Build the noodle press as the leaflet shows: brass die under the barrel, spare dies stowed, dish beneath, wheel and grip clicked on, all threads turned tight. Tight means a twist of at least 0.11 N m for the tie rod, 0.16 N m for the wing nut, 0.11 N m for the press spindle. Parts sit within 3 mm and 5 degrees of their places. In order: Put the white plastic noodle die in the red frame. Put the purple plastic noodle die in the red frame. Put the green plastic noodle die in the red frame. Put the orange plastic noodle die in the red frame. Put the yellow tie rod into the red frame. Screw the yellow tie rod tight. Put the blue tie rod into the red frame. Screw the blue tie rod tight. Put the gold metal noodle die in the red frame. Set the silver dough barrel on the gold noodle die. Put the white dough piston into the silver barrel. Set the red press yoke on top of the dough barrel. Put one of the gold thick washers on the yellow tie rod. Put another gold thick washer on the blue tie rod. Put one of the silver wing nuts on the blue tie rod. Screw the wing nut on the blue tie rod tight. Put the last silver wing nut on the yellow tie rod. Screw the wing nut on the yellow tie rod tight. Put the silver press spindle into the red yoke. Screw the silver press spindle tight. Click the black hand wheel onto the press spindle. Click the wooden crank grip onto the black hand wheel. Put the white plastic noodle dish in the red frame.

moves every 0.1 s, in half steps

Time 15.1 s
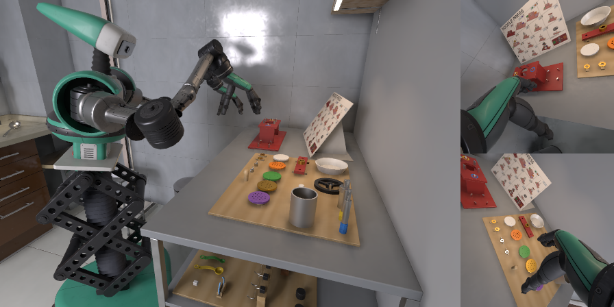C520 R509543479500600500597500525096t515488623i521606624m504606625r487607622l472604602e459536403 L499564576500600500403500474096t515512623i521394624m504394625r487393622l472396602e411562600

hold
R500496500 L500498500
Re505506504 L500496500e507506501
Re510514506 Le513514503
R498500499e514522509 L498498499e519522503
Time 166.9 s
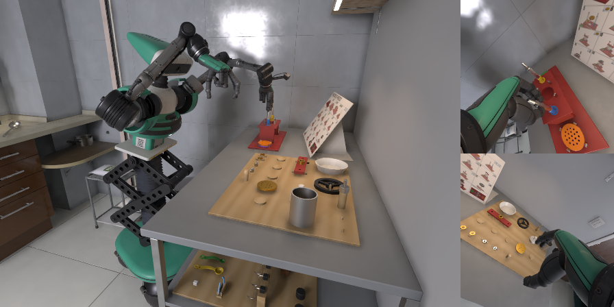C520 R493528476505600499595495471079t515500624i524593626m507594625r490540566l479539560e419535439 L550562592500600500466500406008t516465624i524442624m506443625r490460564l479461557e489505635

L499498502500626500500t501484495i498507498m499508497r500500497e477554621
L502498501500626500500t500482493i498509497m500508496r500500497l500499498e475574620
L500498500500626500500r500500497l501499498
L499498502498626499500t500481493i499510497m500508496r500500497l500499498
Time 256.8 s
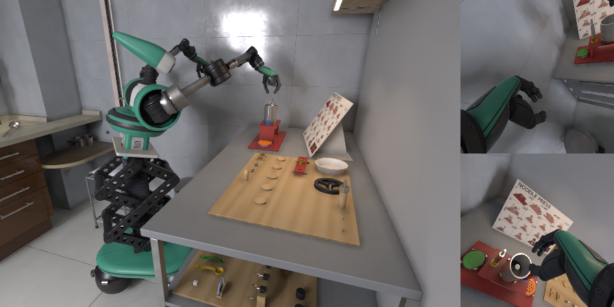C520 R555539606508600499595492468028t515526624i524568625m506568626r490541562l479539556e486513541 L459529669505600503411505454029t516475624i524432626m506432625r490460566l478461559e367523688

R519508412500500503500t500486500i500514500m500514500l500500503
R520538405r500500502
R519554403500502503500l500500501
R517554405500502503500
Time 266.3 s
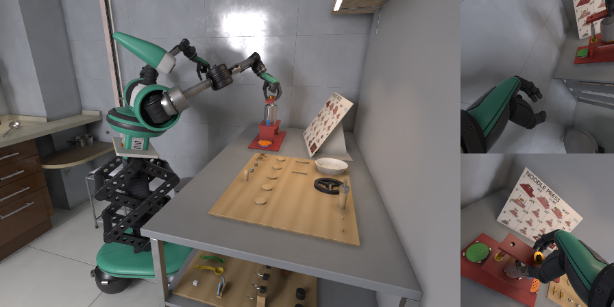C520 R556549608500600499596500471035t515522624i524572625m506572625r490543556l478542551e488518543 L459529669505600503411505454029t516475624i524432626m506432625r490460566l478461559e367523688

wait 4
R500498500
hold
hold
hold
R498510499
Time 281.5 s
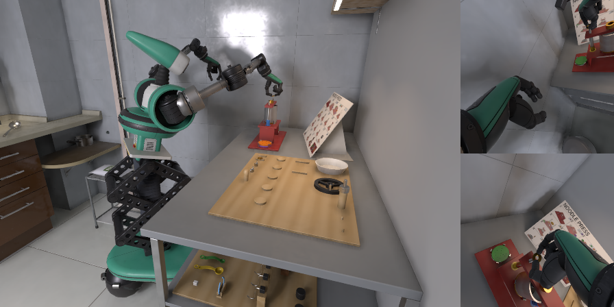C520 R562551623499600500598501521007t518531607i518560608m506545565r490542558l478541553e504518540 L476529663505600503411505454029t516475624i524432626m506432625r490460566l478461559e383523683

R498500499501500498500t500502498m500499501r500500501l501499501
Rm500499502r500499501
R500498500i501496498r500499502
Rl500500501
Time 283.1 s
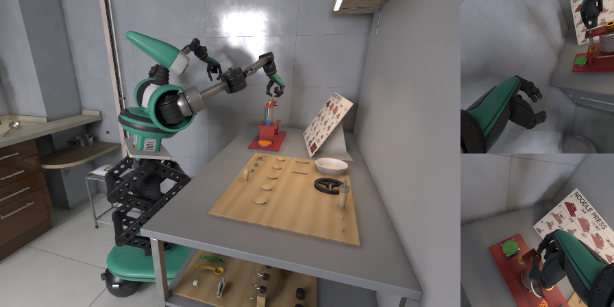C520 R561552623477597505595521521006t518531607i518561608m506544567r490541560l478540554e504521544 L475528663505600503411505454029t516475624i524432626m506432625r490460566l478461559e383523683

R497504503495500506500
R498506499
R498512499
R500518497
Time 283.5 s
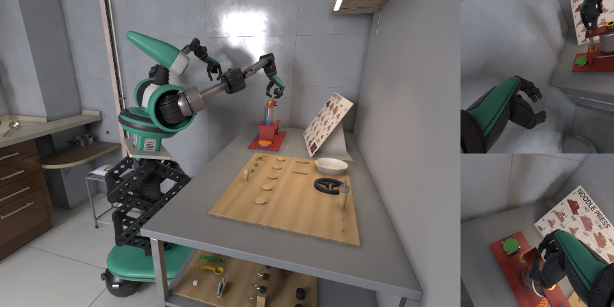C520 R560554623476597503595523521006t518531607i518561608m506544567r490541560l478540554e504522546 L475528663505600503411505454029t516475624i524432626m506432625r490460566l478461559e383523683

R500522500
R500522500
R500514500i500497499m500500501
Rt500501500
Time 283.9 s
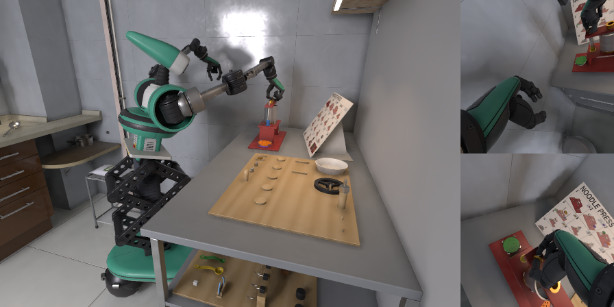C520 R560557623476597503595523521003t518533605i519557607m506544568r490541560l478540554e505524545 L476529664505600503411505454029t516475624i524432626m506432625r490460566l478461559e383523683

hold
Rt500502500i501498500
Ri501497499m500500499r500500499
Rt500503499m500500498r500501498l501500499
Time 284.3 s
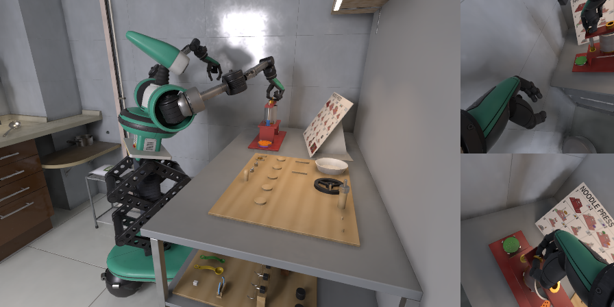C520 R560557623476597503595523521002t518534606i519557607m506544567r490541560l478540554e505524545 L475528663505600503411505454029t516475624i524432626m506432625r490460566l478461559e383523683

Ri500496499l501500498
Rm500501498r500501498l500501498
hold
Ri501496498
Rm500500499
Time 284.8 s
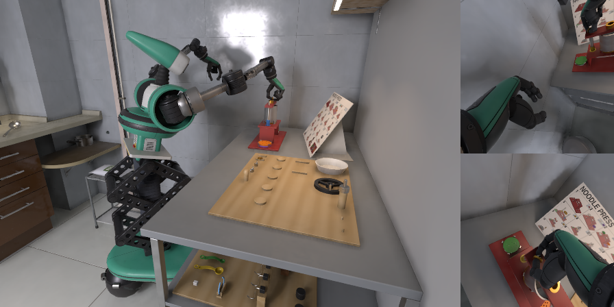C520 R560557623476597503595523521002t518534606i519557608m506545565r490542558l478541552e505524545 L475529663505600503411505454029t516475624i524432626m506432625r490460566l478461559e383523683

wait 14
Rt500503498
hold
hold
R500500500500500497500
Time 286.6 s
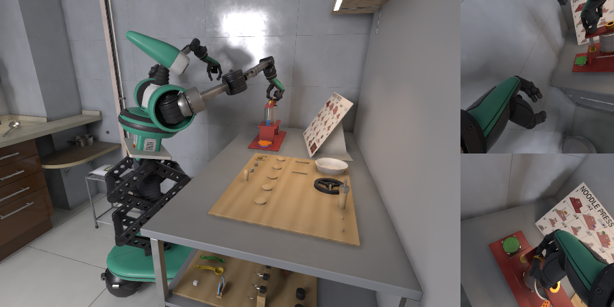C520 R560557623476597503595523521002t518534606i519557608m507545564r490542558l478541552e505524545 L475528663505600503411505454029t516475624i524432626m506432625r490460566l478461559e383523683

R500500500501500493500
R498500499502500488500
R498500499502500488500
R500500500502502488500
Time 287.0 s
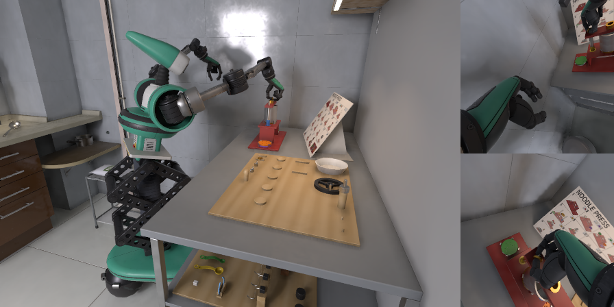C520 R560557623482598504596516521002t518534606i519557608m507545564r490542558l478541552e506523541 L475528663505600503411505454029t516475624i524432626m506432625r490460566l478461559e383523683

R500500500503502490500
R500500497t500503499
R501500496
R501500496
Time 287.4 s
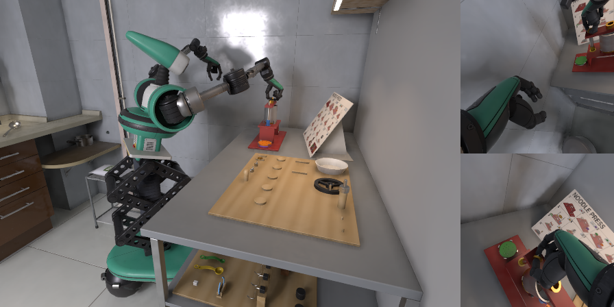C520 R561557623487599506597512520002t518534606i519557608m507545564r490542558l478541552e507522538 L475529664505600503411505454029t516475624i524432626m506432625r490460566l478461559e383523683

R501500493
hold
R501498493
R500498494
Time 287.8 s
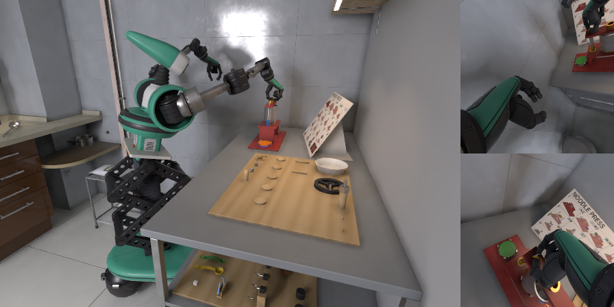C520 R561557622487599505597512520001t518534606i519556607m507545564r490542558l478541552e507522538 L475529664505600503411505454029t516475624i524432626m506432625r490460566l478461559e383523683

hold
Rt500504498i500496498
hold
Ri500496499
hold
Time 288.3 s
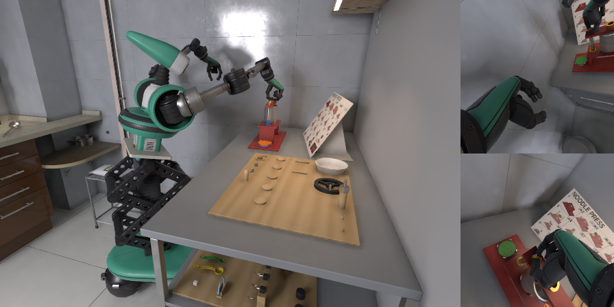C520 R561557621487599505597512520001t518535606i519556607m507545564r490542558l478541552e507522537 L476529664505600503411505454029t516475624i524432626m506432625r490460566l478461559e383523683

hold
hold
R500500497i501496498
R500500494
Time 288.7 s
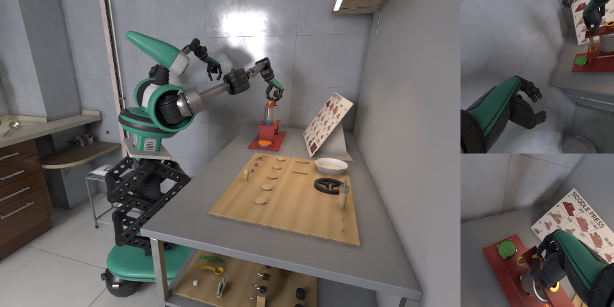C520 R561557621487599505597512520001t518535606i519556608m507545564r490542558l478541552e507522537 L476529664505600503411505454029t516475624i524432626m506432625r490460566l478461559e383523683

hold
R500498494
R500498494
Ri500496499
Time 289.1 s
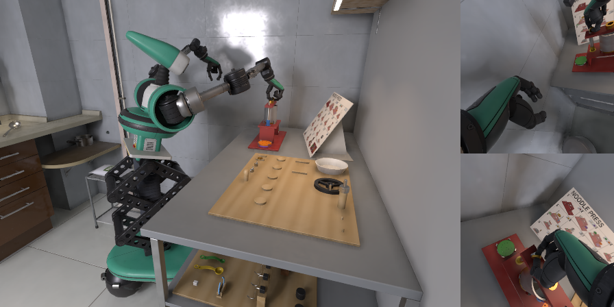C520 R561557620487599506597512520000t518536605i519554607m507545564r490542558l478541552e507522536 L475528663505600503411505454029t516475624i524432626m506432625r490460566l478461559e383523683

R500500497t500502500
R500500497t500501500i500499500m500500501r500500501l501499501
R501500496t500502500i501498499m500500502r500499502
R501498496m500499503l501499502
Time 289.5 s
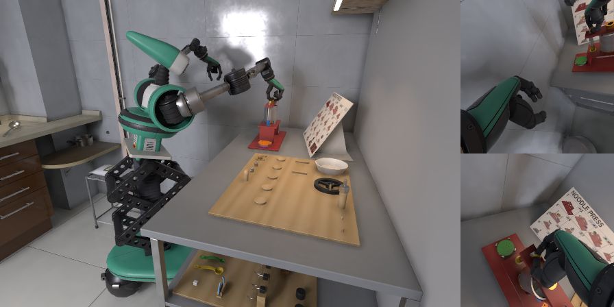C520 R561557619487599506597512520000t518537606i519553608m507544566r490542559l479540553e508522535 L475529663505600503411505454029t516475624i524432626m506432625r490460566l478461559e383523683

R501498496i500498499
R501498496r500500501
R501500496m500500501
R501500496
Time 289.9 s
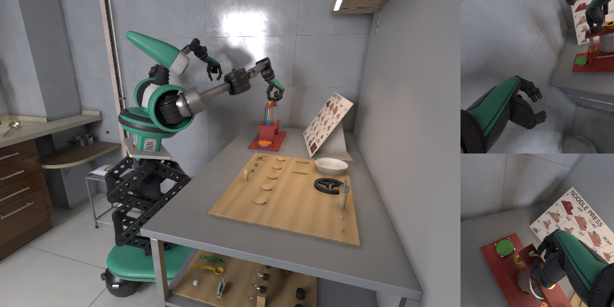C520 R561557619487599506597512520000t518537606i519553608m507544568r490541560l479540554e508522535 L475529663505600503411505454029t516475624i524432626m506432625r490460566l478461559e383523683

R500500494
hold
R500498497
hold
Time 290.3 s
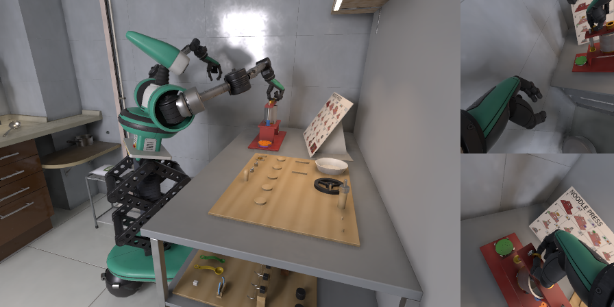C520 R561557618487599506597512520000t518537606i519553608m507544568r490541560l479540554e508522534 L475528663505600503411505454029t516475624i524432626m506432625r490460566l478461559e383523683

hold
hold
R498488499
R498478499
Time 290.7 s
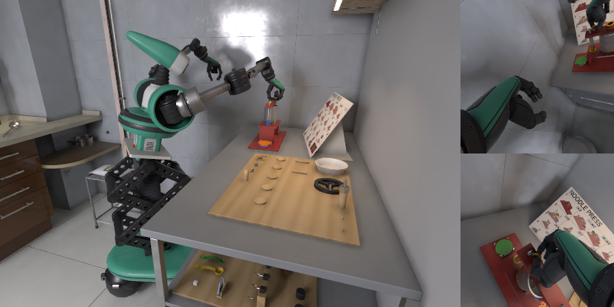C520 R561556618487599506597512520000t518537606i519553607m507544568r490541560l479540554e508522534 L476529663505600503411505454029t516475624i524432626m506432625r490460566l478461559e383523683

R498470499
R500470497
R500468497
R501464498
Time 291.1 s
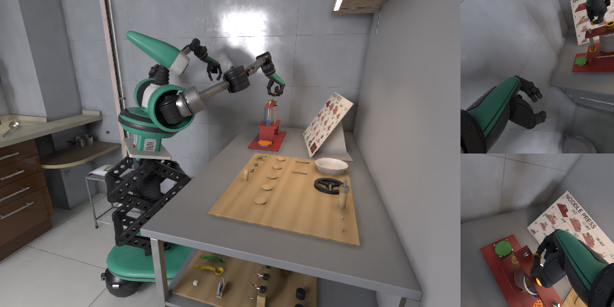C520 R561549618487599506597512520000t518537606i519553607m507544568r490541560l479540554e507520535 L475529663505600503411505454029t516475624i524432626m506432625r490460566l478461559e383523683

R500446500
R500434494
R502454470497500500500
R508492441496500502500
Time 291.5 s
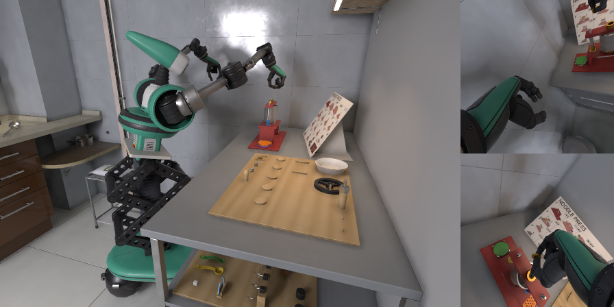C520 R562540614487599504597512520000t518537606i519553607m507544568r490541560l479540554e504516537 L475529664505600503411505454029t516475624i524432626m506432625r490460566l478461559e383523683

R515534423496498505500e521508419
R516562419498498506500
R513578419498500506500
R512580421496500505500
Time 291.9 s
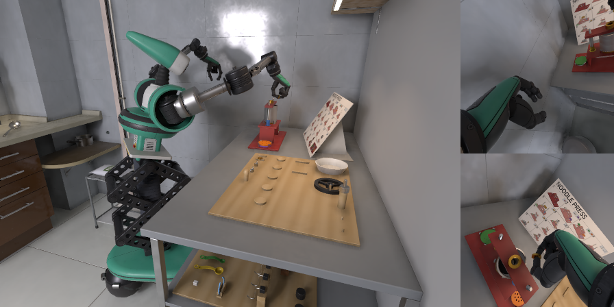C520 R564553597484599503597516521000t518537606i519553607m507544568r490541560l479540554e509519519 L476529663505600503411505454029t516475624i524432626m506432625r490460566l478461559e383523683

R510578422496498505500
R512578421495498506500
R514578421
R513580422496500505500
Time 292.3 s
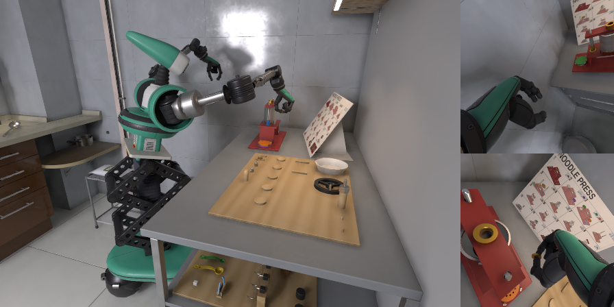C520 R567569581481598500596519521000t518537606i519553607m507544568r490541560l479540554e511527504 L475528663505600503411505454029t516475624i524432626m506432625r490460566l478461559e383523683

R512578421495500506500
R512578421495500506500
R513578422498498506500e490528447
R513578422498498506500
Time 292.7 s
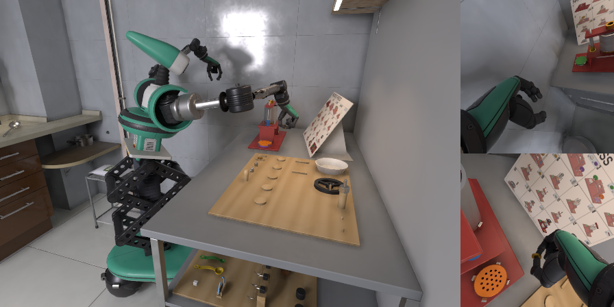C520 R569585565477597497595524521000t518537606i519553607m507544568r490541560l479540554e509534491 L475528663505600503411505454029t516475624i524432626m506432625r490460566l478461559e383523683

R512578421496500505500
R510578422496500505500
R511570431497500503500
R509556442497500503500
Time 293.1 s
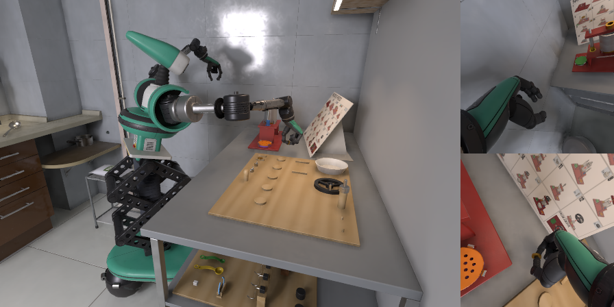C520 R571601550474596495594527521000t518537606i519553607m507544568r490541560l479540554e506540482 L476529663505600503411505454029t516475624i524432626m506432625r490460566l478461559e383523683

R504532467
R500512487
hold
R500498500
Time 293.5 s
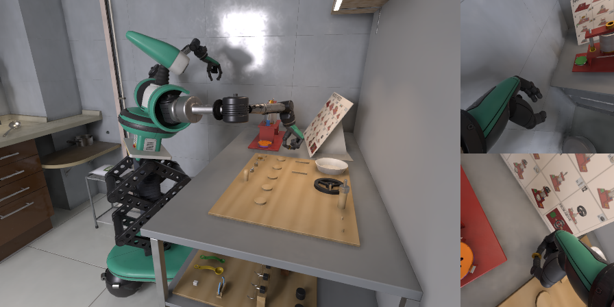C520 R572604547473596494594528521000t518537606i519553607m507544568r490541560l479540554e505542480 L475529664505600503411505454029t516475624i524432626m506432625r490460566l478461559e383523683

hold
R500506500
R500516500
R500522500
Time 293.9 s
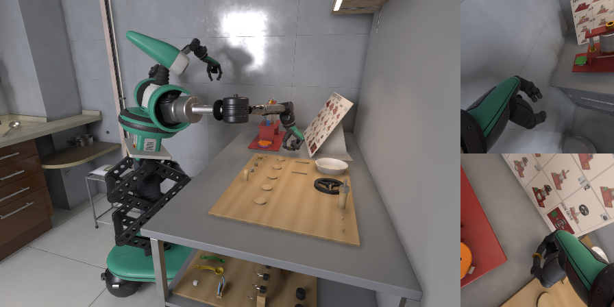C520 R572606547473596494594528520000t518537606i519553607m507544568r490541560l479540554e506542480 L475529663505600503411505454029t516475624i524432626m506432625r490460566l478461559e383523683

R500522500
R500520500
R500518500
R499512502
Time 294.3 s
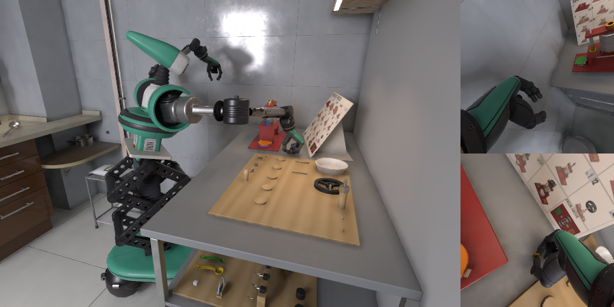C520 R572610547473596494594528521000t518537606i519553607m507544568r490541560l479540554e506543481 L475529663505600503411505454029t516475624i524432626m506432625r490460566l478461559e383523683

hold
hold
hold
R500498500501500496500i500499500
R500498500502500491500t500499500i500500501
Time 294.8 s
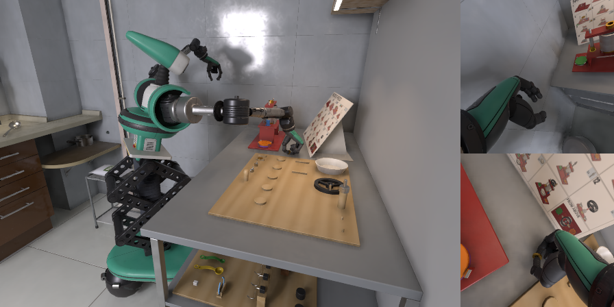C520 R572610547474596494594527521000t518537606i519553607m507544568r490541560l479540554e506544481 L475529663505600503411505454029t516475624i524432626m506432625r490460566l478461559e383523683

R500500500502500491500i500501500
R502500501502500491500t500498500i500502499
R500500503502498491500t500497500i500503499
R502500501502500491500t500494502i499508500m500500502r500500502l500500502
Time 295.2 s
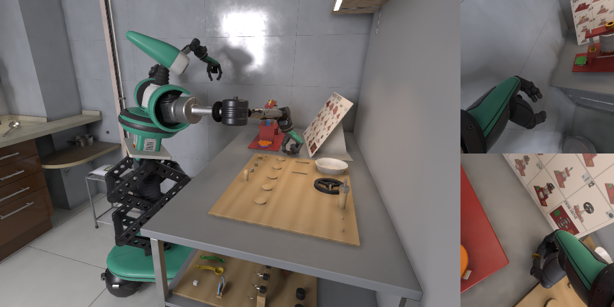C520 R572610547481598496596520521000t518535606i519555607m507544568r490541560l479540554e505544479 L475529663505600503411505454029t516475624i524432626m506432625r490460566l478461559e383523683

R502500501503500490500t499489502i498513501l500499502
R502498501502500488500t499486500i498516500m500500502r500500502l500499504
R499498502501500490500t499491499m500500504r500500502
R500498503502500491500r500500502
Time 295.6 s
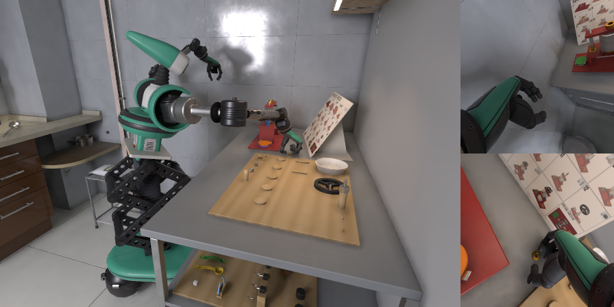C520 R573610548488599497597513521021t517521607i517571607m507543571r490541563l478539558e504544477 L475528663505600503411505454029t516475624i524432626m506432625r490460566l478461559e383523683

R502500501502500491500m500500503r500500502
R502500501502500491500
R502500501503500490500r500499501
R500500503503500490500r500499501
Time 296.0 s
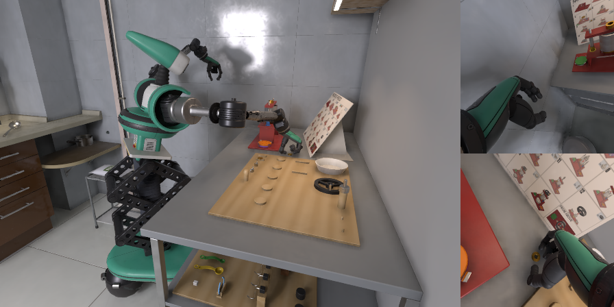C520 R573610548494600499597506522022t517521606i517573607m507543574r490541565l478539559e503545475 L476529663505600503411505454029t516475624i524432626m506432625r490460566l478461559e383523683

R499500502502500491500
R499498502502500491500
Re498492499
R501500498
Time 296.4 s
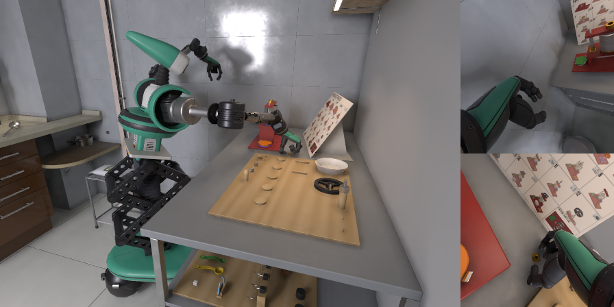C520 R574610548500600500598500522022t517521606i517573607m507543574r490540566l478539559e502545474 L475528663505600503411505454029t516475624i524432626m506432625r490460566l478461559e383523683

hold
R500500500
hold
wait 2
R500502500
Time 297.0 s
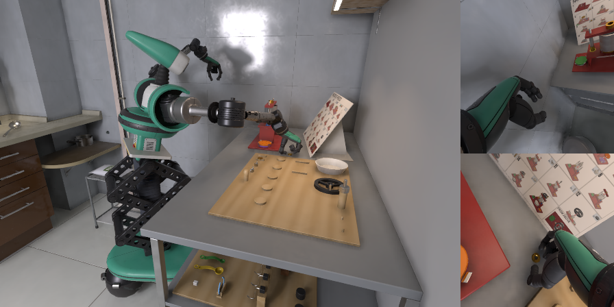C520 R574610548500600500598500522022t517521606i517573607m507543574r490540566l478539559e502544474 L475529663505600503411505454029t516475624i524432626m506432625r490460566l478461559e383522683

R500506500
R500508500
R502506501
hold
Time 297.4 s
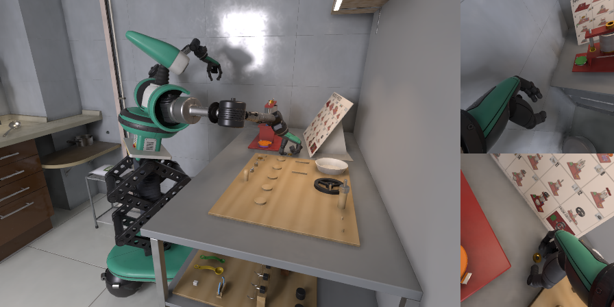C520 R574612549500600500598500522022t517521606i517573607m507543574r490540566l478539559e502545475 L475528663505600503411505454029t516475624i524432626m506432625r490460566l478461559e383522683

Ri500500501
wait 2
Rt500505500i500495500
hold
Ri500495500
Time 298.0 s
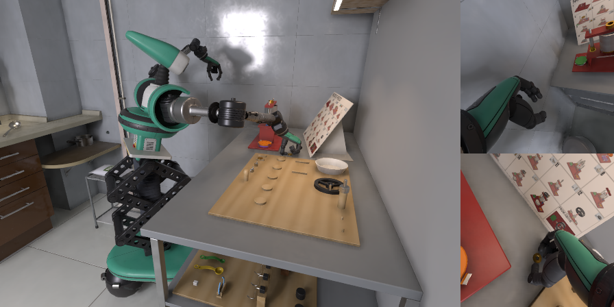C520 R574612549500600500598500522016t517525606i517568607m507543574r490540566l478539559e502545475 L475529663505600503411505454029t516475624i524432626m506432625r490460566l478461559e383522683

Ri500496501
Rt500502500i500496501
Rt501502500i501496500
Rt501503500i501495500
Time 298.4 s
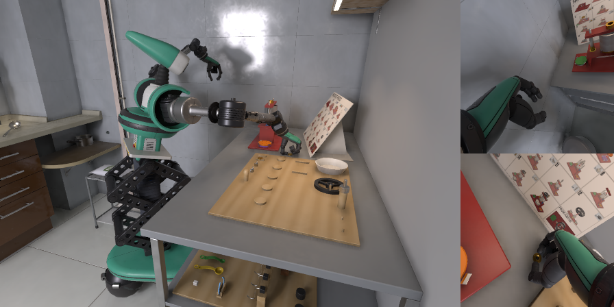C520 R574612549500600500598500522011t517528606i518563607m507543574r490540566l478539559e502545475 L475529663505600503411505454029t516475624i524432626m506432625r490460566l478461559e383522683

Rt500504500i500495500
Ri500496500
Rt500499500i499500500
Rt500501499i500498499m500500499r500500499
Rt501503498i501497498m500500497r500500497l501500497
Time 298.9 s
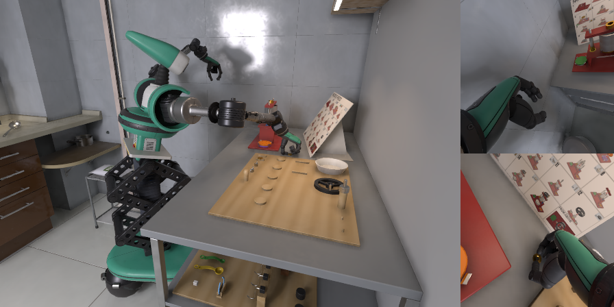C520 R574612549500600500598500522008t517529606i518561607m507543573r490540565l478539559e502545475 L475529663505600503411505454029t516475624i524432626m506432625r490460566l478461559e383522683

Ri501496499
Rt500503499m500500497r500500497
R500500500m500500497r500500497l501501498
Rm500500497l500501498
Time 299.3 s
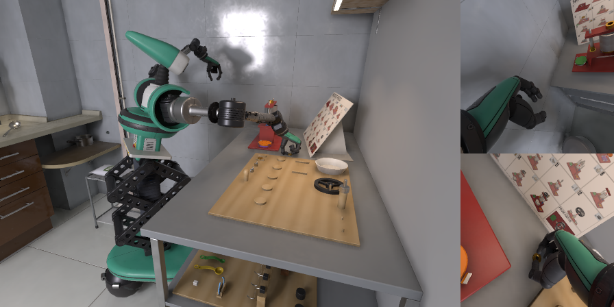C520 R574611549500600500598500522007t518530607i518561608m507544569r490540561l479540555e502545475 L475528663505600503411505454029t516475624i524432626m506432625r490460566l478461559e383522683

Rm500500497r500500497l500500498
Rm500500497l500501498
hold
R500496500m500501498r500501499l500501499
